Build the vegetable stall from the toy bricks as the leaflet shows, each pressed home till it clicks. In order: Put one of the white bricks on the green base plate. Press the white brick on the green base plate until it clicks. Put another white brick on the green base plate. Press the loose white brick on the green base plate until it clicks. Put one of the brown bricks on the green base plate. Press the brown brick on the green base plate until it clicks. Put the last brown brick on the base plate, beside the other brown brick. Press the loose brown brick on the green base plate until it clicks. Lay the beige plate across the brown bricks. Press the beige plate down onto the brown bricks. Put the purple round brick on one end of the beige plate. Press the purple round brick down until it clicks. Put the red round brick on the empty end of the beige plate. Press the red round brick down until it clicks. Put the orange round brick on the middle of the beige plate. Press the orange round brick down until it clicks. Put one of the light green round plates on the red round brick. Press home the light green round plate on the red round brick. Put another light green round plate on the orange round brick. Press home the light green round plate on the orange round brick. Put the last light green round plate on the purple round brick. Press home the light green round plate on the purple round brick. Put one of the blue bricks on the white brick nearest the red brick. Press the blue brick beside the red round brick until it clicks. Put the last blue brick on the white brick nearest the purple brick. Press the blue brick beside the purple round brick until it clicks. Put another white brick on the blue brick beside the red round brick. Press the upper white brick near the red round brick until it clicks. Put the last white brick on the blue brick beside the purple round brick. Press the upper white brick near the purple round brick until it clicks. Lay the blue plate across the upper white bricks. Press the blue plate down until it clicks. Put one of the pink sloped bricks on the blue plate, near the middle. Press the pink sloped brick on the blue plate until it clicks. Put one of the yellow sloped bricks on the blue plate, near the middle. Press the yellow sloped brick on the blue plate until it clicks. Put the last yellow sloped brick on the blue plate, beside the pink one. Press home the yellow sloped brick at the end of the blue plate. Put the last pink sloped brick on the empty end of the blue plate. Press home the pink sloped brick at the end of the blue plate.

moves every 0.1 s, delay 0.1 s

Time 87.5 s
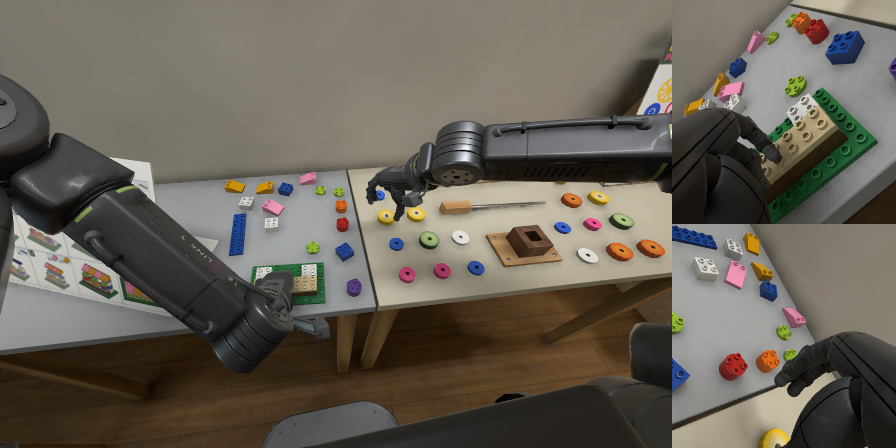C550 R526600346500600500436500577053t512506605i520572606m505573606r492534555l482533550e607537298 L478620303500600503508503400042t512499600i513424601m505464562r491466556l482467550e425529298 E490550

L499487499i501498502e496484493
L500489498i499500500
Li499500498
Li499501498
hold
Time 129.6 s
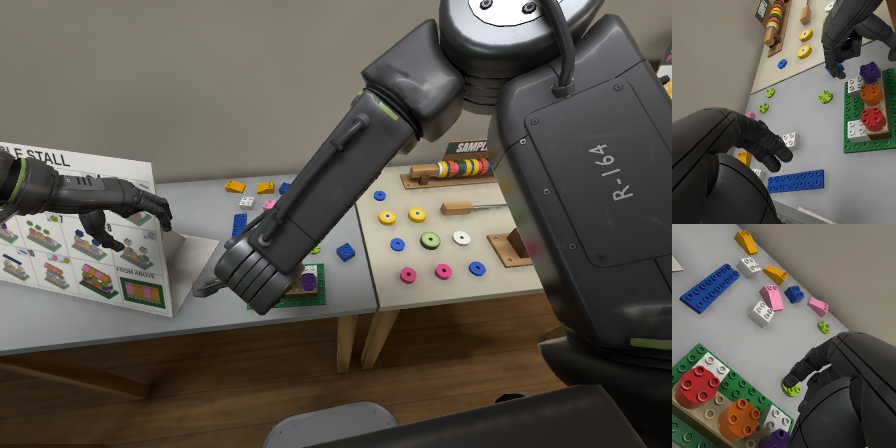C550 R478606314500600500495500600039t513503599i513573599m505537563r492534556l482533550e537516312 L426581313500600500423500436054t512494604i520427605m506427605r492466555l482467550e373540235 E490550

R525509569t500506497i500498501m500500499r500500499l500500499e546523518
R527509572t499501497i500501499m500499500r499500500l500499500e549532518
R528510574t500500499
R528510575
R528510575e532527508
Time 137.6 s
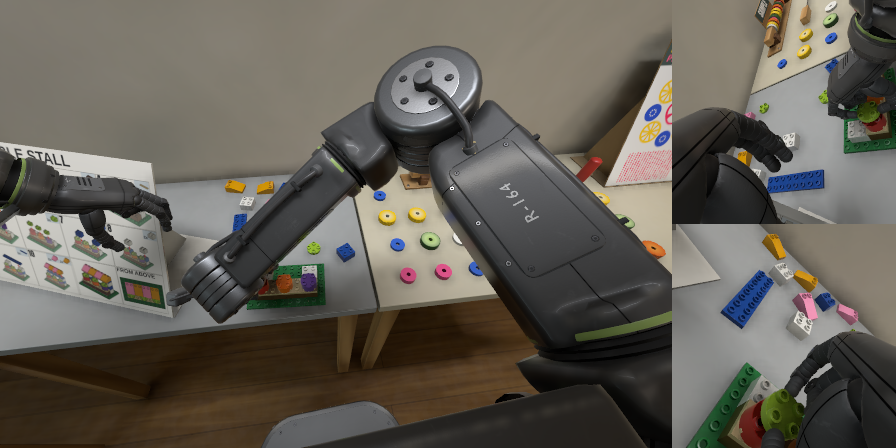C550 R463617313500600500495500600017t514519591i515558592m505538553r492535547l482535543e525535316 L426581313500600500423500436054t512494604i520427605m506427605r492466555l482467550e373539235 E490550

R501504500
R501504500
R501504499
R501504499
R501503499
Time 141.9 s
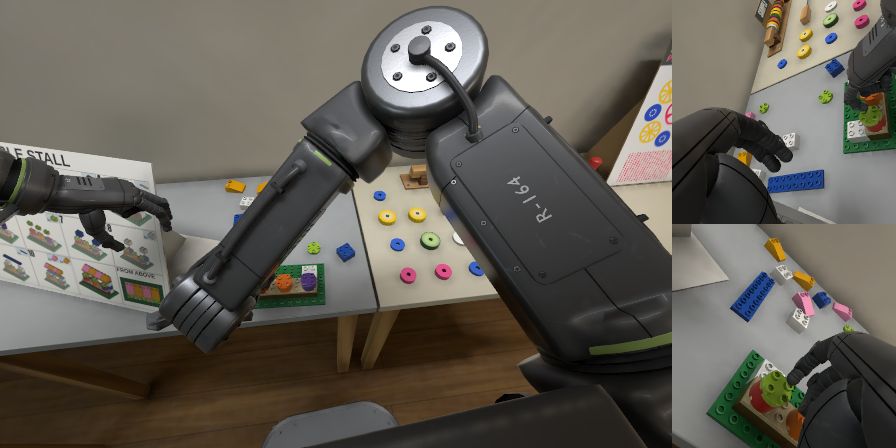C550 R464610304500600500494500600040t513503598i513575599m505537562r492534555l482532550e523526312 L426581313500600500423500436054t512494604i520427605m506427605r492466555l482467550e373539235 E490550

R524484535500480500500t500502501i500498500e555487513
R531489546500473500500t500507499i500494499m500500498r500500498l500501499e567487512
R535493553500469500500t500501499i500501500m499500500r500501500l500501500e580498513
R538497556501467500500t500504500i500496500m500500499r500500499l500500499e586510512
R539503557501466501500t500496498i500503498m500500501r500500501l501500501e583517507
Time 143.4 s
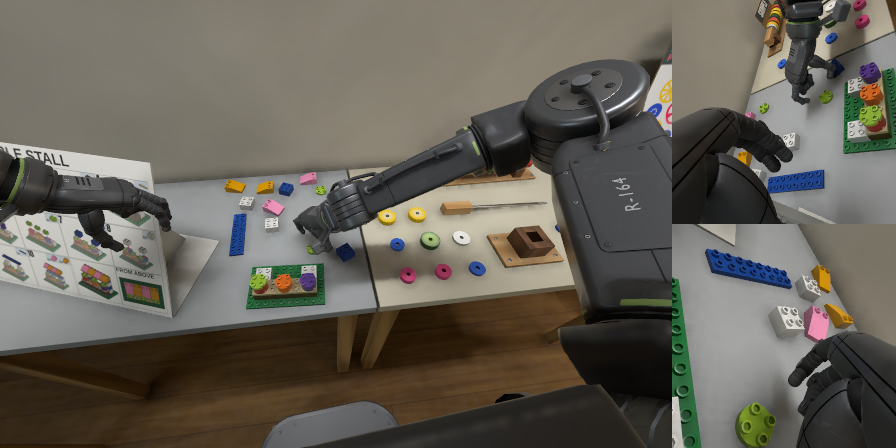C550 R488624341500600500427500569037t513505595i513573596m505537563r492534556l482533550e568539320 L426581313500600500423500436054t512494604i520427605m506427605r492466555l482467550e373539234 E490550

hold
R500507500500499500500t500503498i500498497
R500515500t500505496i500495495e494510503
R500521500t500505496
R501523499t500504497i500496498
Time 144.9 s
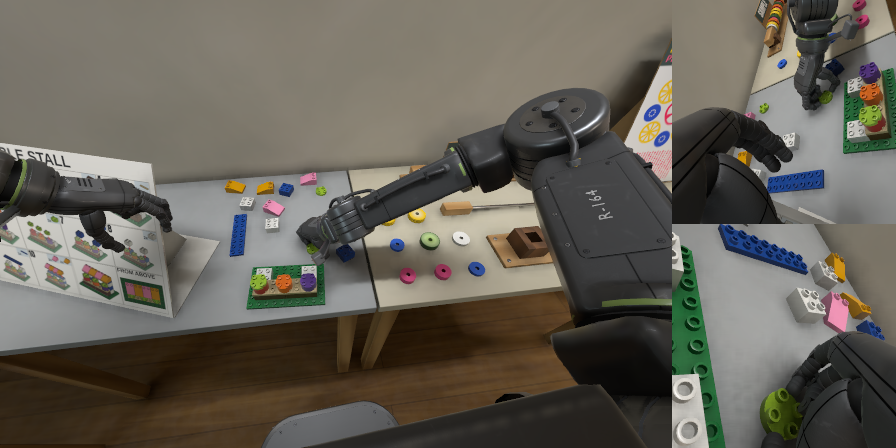C550 R487632342500600500427500568018t513517590i514558591m505537563r492534556l482533550e567546321 L426581313500600500423500436054t512494604i520427605m506427605r492466555l482467550e373540235 E490550

Rt501505499i501494498m500500498r500500498l500500498
Rt501509498i502491497m500500497l501500498
Rr500500497
Rt501510498i502490497m500500497l501500498
R501500499i501489497m500500497r500500498
R501490499r500500498l500500498e502497499
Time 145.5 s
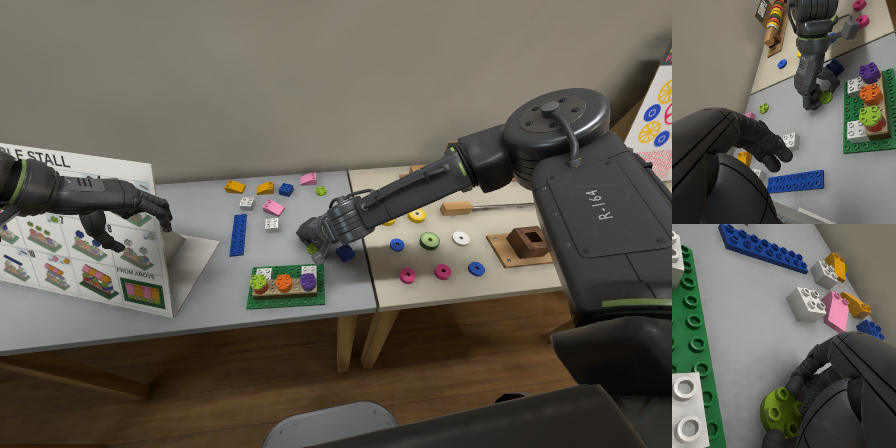C550 R487633342500600500427500568016t514519590i515558591m505537559r492534553l483533548e567546321 L426581313500600500423500436054t512494604i520427605m506427605r492466555l482467550e373540235 E490550

R501477498m500500497r500500498l500500498e509490497
R499460496500503500500
R497448490500507500500m500500498r500500498l500500498
R491445477500516500500m500500498r500500498
R485450463500526500500e480473499
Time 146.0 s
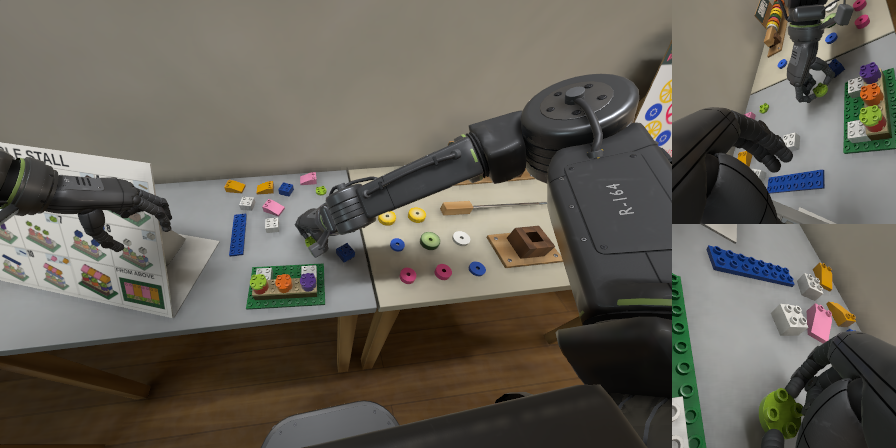C550 R487620340500600500430500571016t514519591i514558592m505537555r492534550l482533545e569539319 L426581313500600500423500436054t512494604i520427605m506427605r492466555l482467550e373539234 E490550

R480464451500536500500e456476502
R476480444500541500500i502489495m500501499r500501499l500501499e435477502
R477494445500541500500e420478497
R479504450501537500500e416479490
R485513463501528500500e430484488
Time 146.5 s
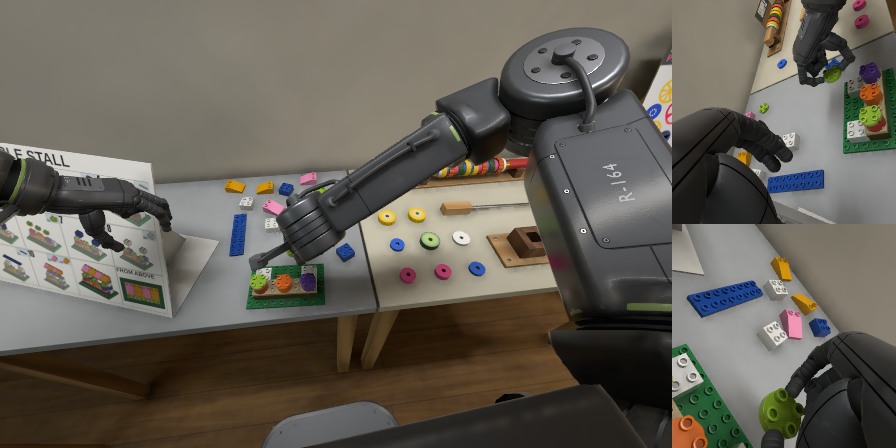C550 R479610323500600499465501594016t514519591i514558592m505538553r492534548l482534544e553531320 L426581313500600500423500436054t512494604i520427605m506427605r492466555l482467550e373539235 E490550

R491517476501518500500m500500499r499501499l500501499e448490488
R497514488e470495492
Re485497495
hold
hold
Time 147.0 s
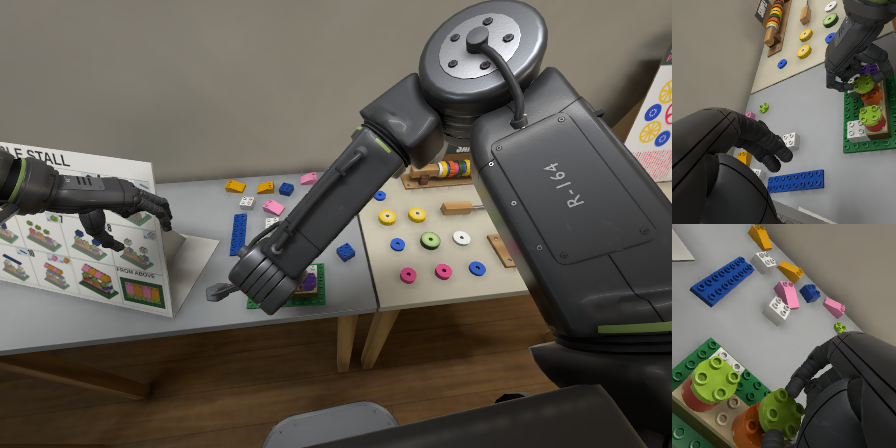C550 R475615314500600500491500600016t514519591i514558592m505538552r491535547l482535543e534527316 L426581313500600500423500436054t512494604i520427605m506427605r492466555l482467550e373539235 E490550

hold
hold
R501504499499499500500
R501509499499498501500
R501510499499498501500
R501507499
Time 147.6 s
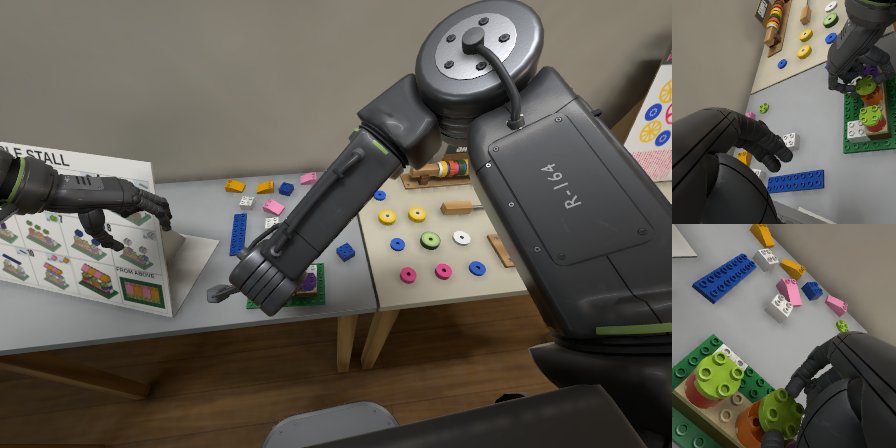C550 R475616314500600500490500599016t514519591i514558592m505538552r491535547l482535543e533527316 L426581313500600500423500436054t512494604i520427605m506427605r492466555l482467550e373539235 E490550

R500505499
R501504499
R501504499
R501503499
R501503499
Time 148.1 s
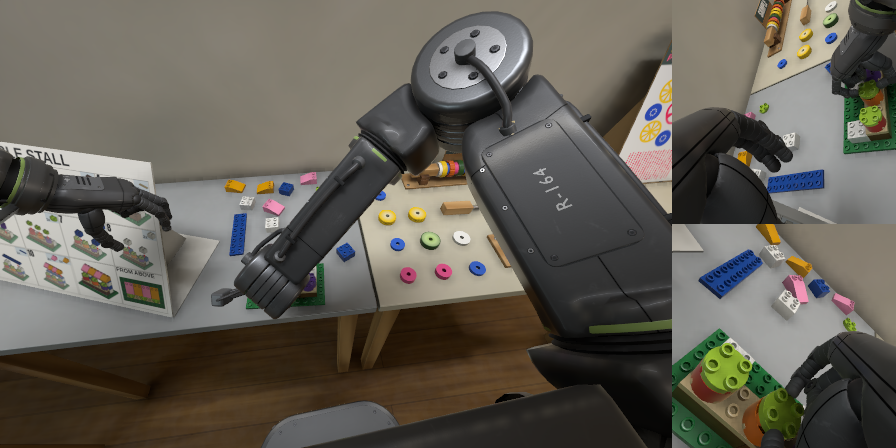C550 R475618314499600499489501599016t514519591i514558591m505538552r491535547l482535543e533529317 L426581313500600500423500436054t512494604i520427605m506427605r492466555l482467550e373539235 E490550

hold
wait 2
R501499499t500505498i501495498
R501497499t500499500i500499500
R501492500i500501500
R501487500t500498500i500501500
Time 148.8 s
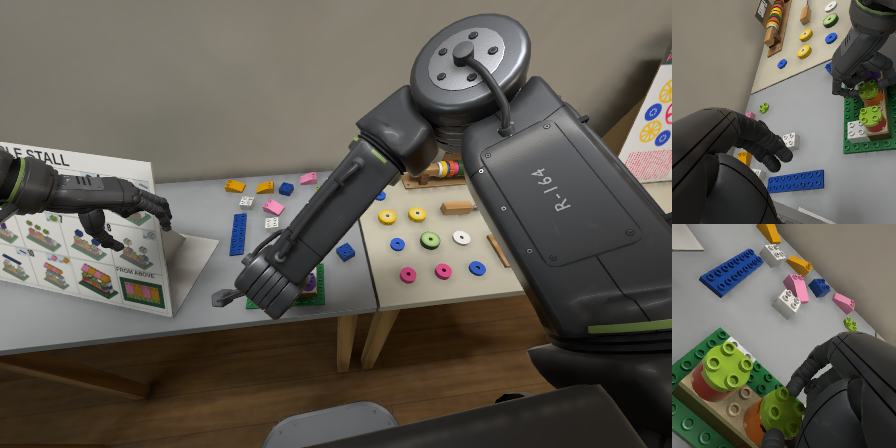C550 R475618313499600499489501599017t514519591i514558591m505538552r491535547l482535543e533529317 L426581313500600500423500436054t512494604i520427605m506427605r492466555l482467550e373539235 E490550

R501482499t500498500i500502500
R501480497t499496500i499505500m500500502r500500501l500500501e503484495
R502482489t499491501i499510500m500499505r500500503e497481492
R502487481t499487506i499514506m500498506r500499503l500498504e491483491
R502494475t499488508i499513509m500499506r500499506l500499503e488491493
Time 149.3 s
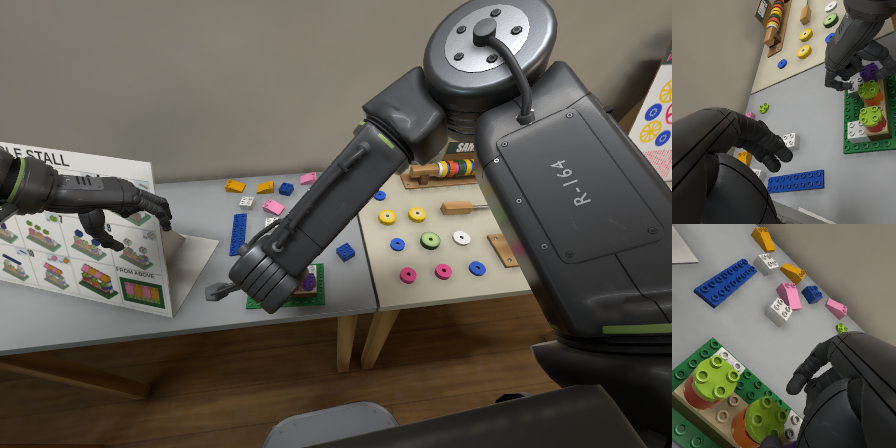C550 R475612312499600499489501599028t513511592i513566592m505537556r491535549l481535544e534523315 L426581313500600500423500436054t512494604i520427605m506427605r492466555l482467550e373539235 E490550

R503500474500500499500m500500505l501499505e488504498
R502506480t500497503i500503503e492514503
R502510487r500500502l501499502e495519506
R501511493m500500501l500500501e497520506
R501512496l500500501e498518506
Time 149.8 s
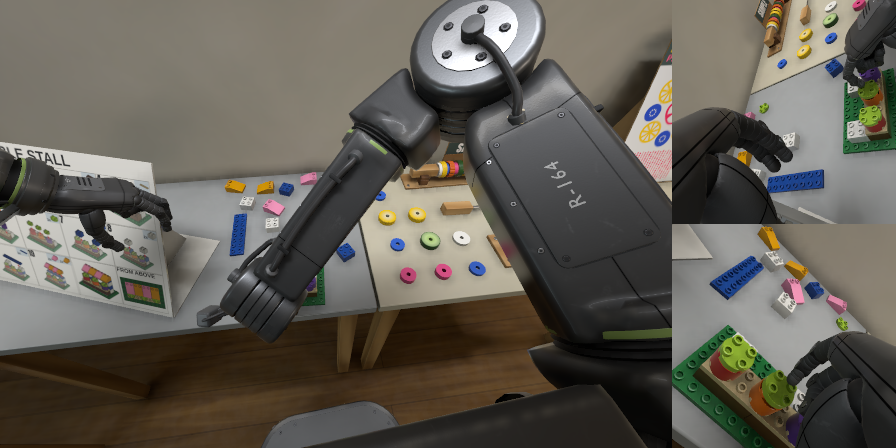C550 R476613305500600499489501599042t513502599i513577600m505536561r491534555l482533549e531525315 L426581313500600500423500436054t512494604i520427605m506427605r492466555l482467550e373539235 E490550

R501512498l500500501
R501512499
R502514500500500500500
R502516500
R502515500i501499502
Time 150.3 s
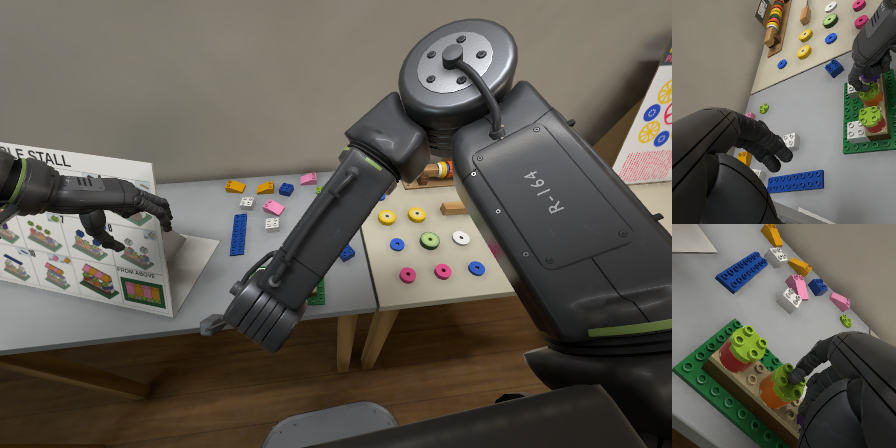C550 R476616304499600501489499599043t513502599i512578599m505536562r491534555l482533550e530530317 L426581314500600500423500436054t512494604i520427605m506427605r492466555l482467550e373539235 E490550

R502513500i501499503
R502506500i501499504
R502498500
R502490500i502498504
R502485500i502499503e509485498
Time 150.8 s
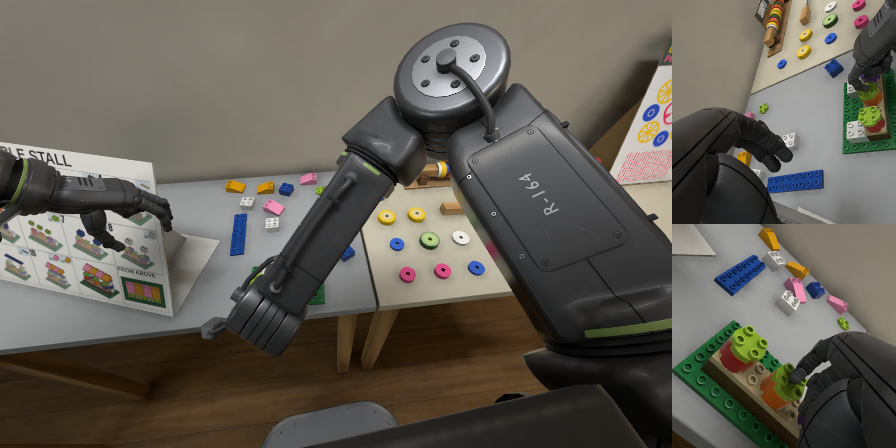C550 R476616304499600503489497599042t513502599i512577600m505536562r491534555l482533550e530530317 L426581314500600500423500436054t512494604i520427605m506427605r492466555l482467550e373539236 E490550

R501485499i501499502e506486497
R501488498i499500500
Ri499500498
R501498499500500500500
Ri500501499
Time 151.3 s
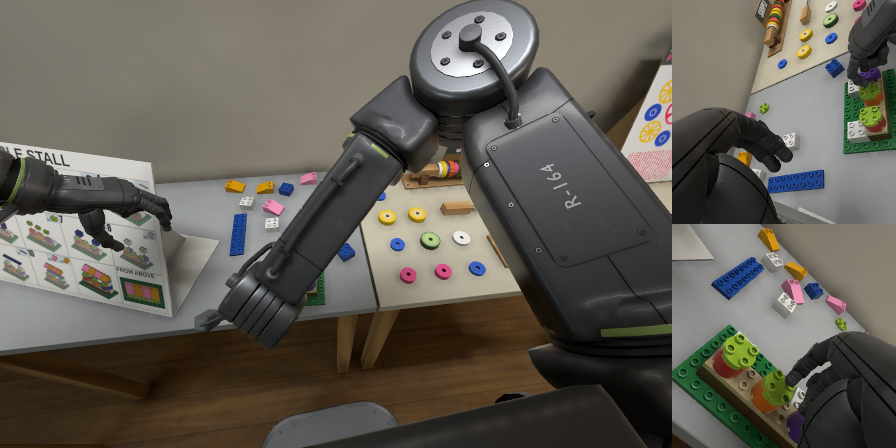C550 R476612304500600500489500599042t513502599i513576601m505536562r491534555l482533550e531526316 L426581313500600500423500436054t512494604i520427605m506427605r492466555l482467550e373539235 E490550

hold
R501498500t500502498i500498497
R502490505t500503499i500498500e504487496
R504482513t500507500i500493500m500500499r500500499l500500499e509474491
R506480530500501500500t500502498i500499499m500500501r500500501l501500500e518469491
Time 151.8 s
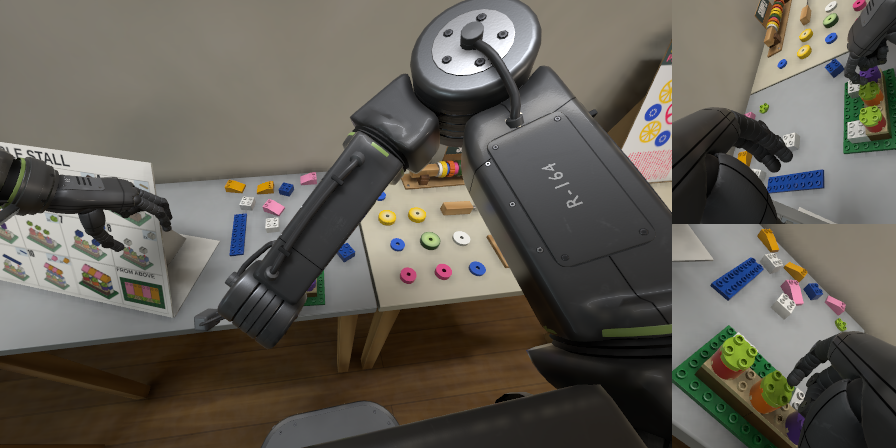C550 R476610305500600500489500599039t513504598i513575599m505536562r491534555l482533550e532523314 L426581313500600500423500436054t512494604i520427605m506427605r492466555l482467550e373539235 E490550

R509482545t500504500i500495499m500500499r500500499e527476495
R511488560500502500500t501508500i501491498m500500498r500500498l500500498e533490502
R513493569t500498498i500502497m500500501r501500500l500500501e535499506
R514496575t500499500i500502500m500500501r500500501l500500501e536511510
R515498577501502500500t500503499i500498500m500500499r500500499l500500499e535519512
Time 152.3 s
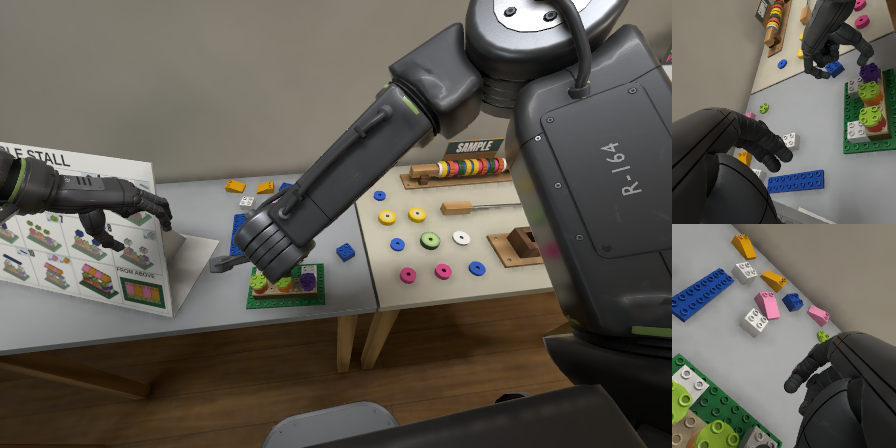C550 R479605325500600499490501600031t513509597i513569597m505536562r492534554l482533549e544519315 L426581313500600500423500436054t512494604i520427605m506427605r492466555l482467550e373539235 E490550

R515499577t500497498i500503499m500500501r500500501l500500501
R516500577501502500500m500500501
R515500577501502500500l500500501
R515500577e507519507
R515500577501502500500e500520507
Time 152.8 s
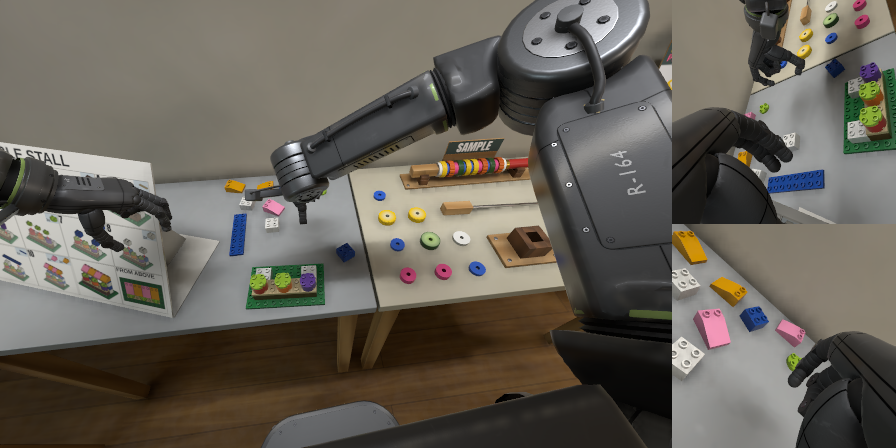C550 R484605355500600499493501600037t513506595i513573596m505536563r492534556l482533550e553527318 L426581313500600500423500436054t512494604i520427605m506427605r492466555l482467550e373539234 E490550

R515503577e494525508
R514512574501502501500
R513523568502502501500e488546510
R510537553e488555509
R508546536e490559507
